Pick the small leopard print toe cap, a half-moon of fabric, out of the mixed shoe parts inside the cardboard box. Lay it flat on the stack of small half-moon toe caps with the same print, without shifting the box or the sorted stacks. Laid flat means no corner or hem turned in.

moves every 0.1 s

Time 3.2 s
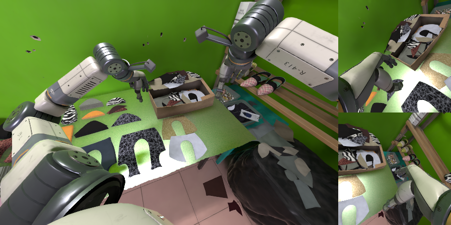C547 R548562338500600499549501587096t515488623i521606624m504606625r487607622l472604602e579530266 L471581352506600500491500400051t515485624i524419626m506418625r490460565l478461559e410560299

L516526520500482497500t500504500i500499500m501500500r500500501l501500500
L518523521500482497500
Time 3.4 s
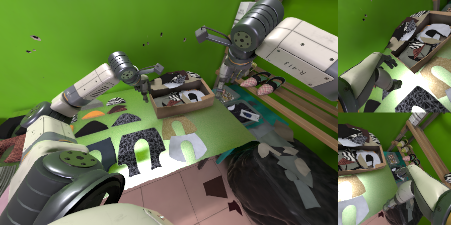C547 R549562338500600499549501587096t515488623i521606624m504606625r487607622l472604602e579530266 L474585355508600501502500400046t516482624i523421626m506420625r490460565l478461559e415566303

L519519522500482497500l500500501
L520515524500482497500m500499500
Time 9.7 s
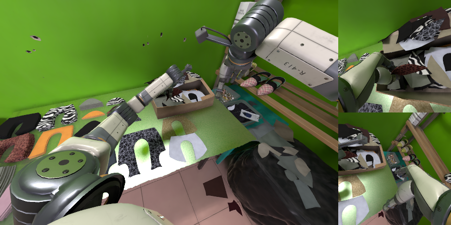C547 R548562338500600499549501587096t515488623i521606624m504606625r487607622l472604602e579530266 L500608384516598507563495423000t515463626i524450626m507448627r490459561l478460555e458579318

L500499500
hold
hold
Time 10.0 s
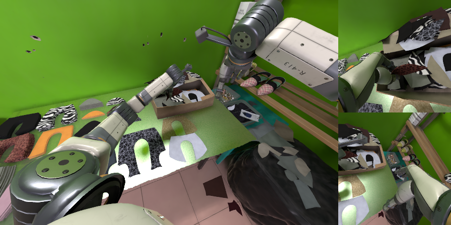C547 R548562338500600499549501587096t515488623i521606624m504606625r487607622l472604602e580530266 L500608384516598506563495423000t515463626i524450626m507448627r490459561l478460555e458579318

L493492500
L485484500
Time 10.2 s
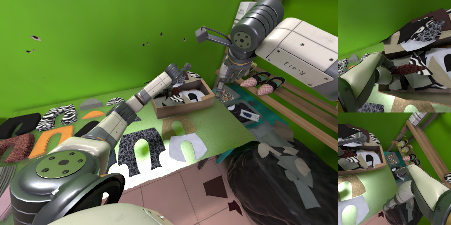C547 R548562338500600499549501587096t515488623i521606624m504606625r487607622l472604602e579530266 L499607384516598506563495422000t515463626i524450626m507448627r490459561l478460555e457578318

L475481499
L466483499
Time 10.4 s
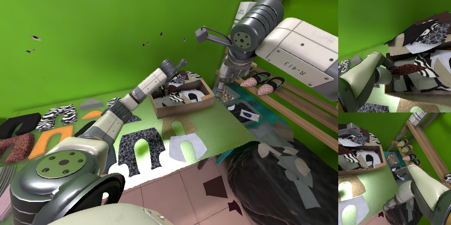C547 R548562338500600499549501587096t515488623i521606624m504606625r487607622l472604602e579530266 L493602384516598507563495422000t515463626i524450626m507448627r490459561l478460555e453577318

L457489499498501500500
L451494499497502501500
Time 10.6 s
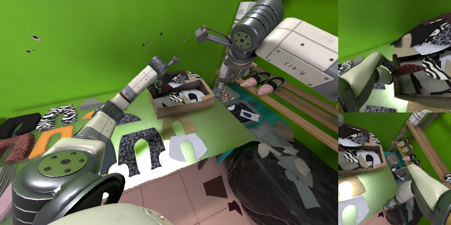C547 R548562338500600499549501587096t515488623i521606624m504606625r487607622l472604602e579530266 L481599384516599505562494422000t515463626i524450626m507448627r490459561l478460555e446576317

L450498499497503501500
L450500499496503501500
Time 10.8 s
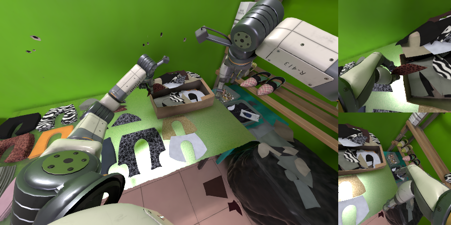C547 R549562338500600499549501587096t515488623i521606624m504606625r487607622l472604602e580530266 L470599384516599502560492421000t515463626i524450626m507448627r490459561l478460555e438575315

L448502499496503501500e463489486
L448504499496504501500
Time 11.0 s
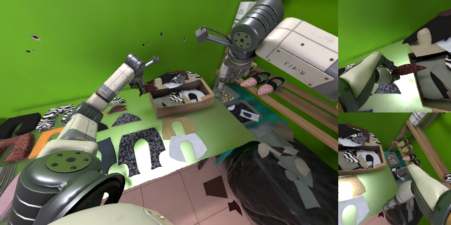C547 R548562338500600499549501587096t515488623i521606624m504606625r487607622l472604602e579530266 L462599383515599500559491420000t515463626i524450626m507448627r490459561l478460555e430573312

L450507499496504500500
L450511499496503500500
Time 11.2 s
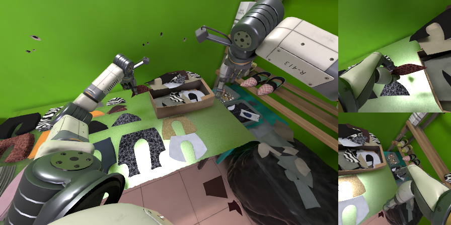C547 R549562338500600499549501587096t515488623i521606624m504606625r487607622l472604602e579530266 L448601383515599496556488418000t515463626i524450626m507448627r490459561l478460555e423571308

L450515499496503501500
L452519499496503501500
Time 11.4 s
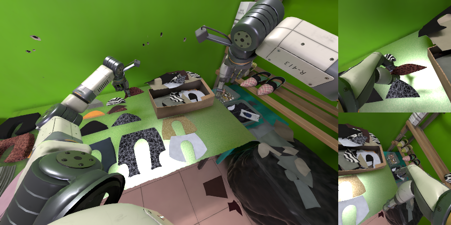C547 R548562338500600499549501587096t515488623i521606624m504606625r487607622l472604602e579530266 L437605383515599492554485417000t515463626i524450626m507448627r490459561l478460555e418568305

L453522500496503501500
L454523500497503501500
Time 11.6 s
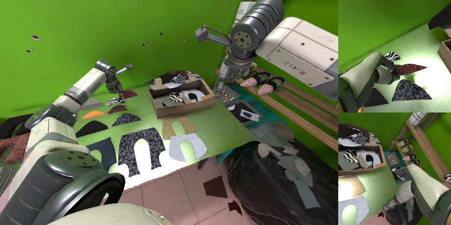C547 R548562338500600499549501587096t515488623i521606624m504606625r487607622l472604602e579530266 L430608382514598490552484416000t515463626i524450626m507448627r490459561l478460555e414566302

L454524499498502501500
L456525499499501501500
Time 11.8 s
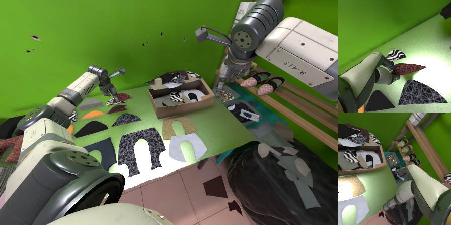C547 R548562338500600499549501587096t515488623i521606624m504606625r487607622l472604602e579530266 L417615382514598487551482416000t515463626i524450626m507448627r490459561l478460555e412565300

L462528499
L468531499
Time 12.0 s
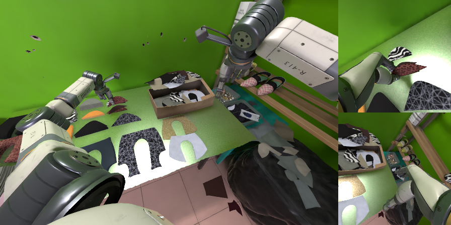C547 R548562338500600499549501587096t515488623i521606624m504606625r487607622l472604602e579530266 L409622382513598487550482416000t515463626i524450626m507448627r490459561l478460555e412566299

L478530500500500500500
L486528500
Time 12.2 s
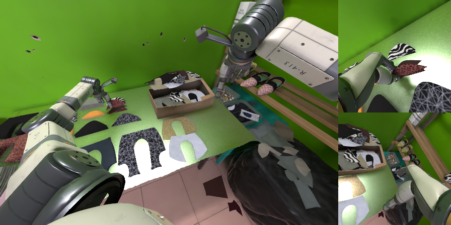C547 R549562338500600499549501587096t515488623i521606624m504606625r487607622l472604602e580530266 L406627382514598487550482416000t515463626i524450626m507448627r490459561l478460555e413569299

L493522500
L497515500
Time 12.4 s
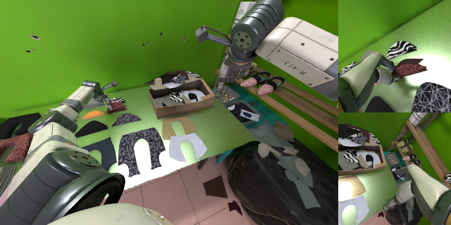C547 R549562338500600499549501587096t515488623i521606624m504606625r487607622l472604602e579530266 L404632382514598487550482415000t515463626i524450626m507448627r490459561l478460555e414571300

L500508500
hold
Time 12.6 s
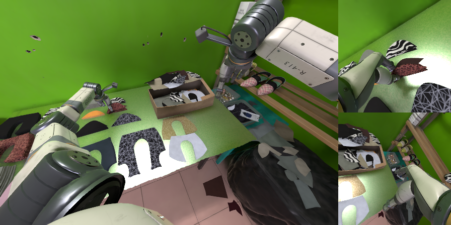C547 R549562338500600499549501587096t515488623i521606624m504606625r487607622l472604602e579530266 L404634382514598487550482415000t515463626i524450626m507448627r490459561l478460555e415572300

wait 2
Lr500499500
Lt501494498i500501500m499501498r500500501l501500501
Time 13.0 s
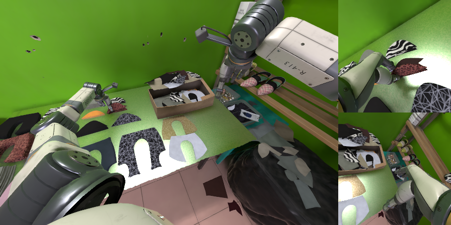C547 R548562338500600499549501587096t515488623i521606624m504606625r487607622l472604602e579530266 L404634382513598487550482416000t515463626i524450626m507448627r490459561l478460555e415572300

Lt501500498i500494500m499495498r500500502l500500502
Lt500505499i500487501m499491499
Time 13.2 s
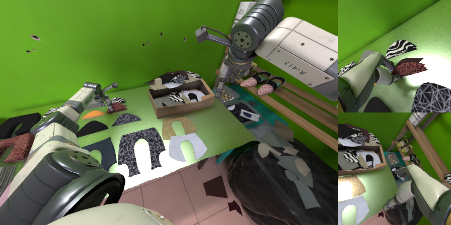C547 R548562338500600499549501587096t515488623i521606624m504606625r487607622l472604602e579530266 L404634382513598487550482416000t515463625i524448626m506446625r490459562l479460556e415572300

Lt500506499i500486501m500491500r500500502l500500502
Lt500505500i500493500r500500502
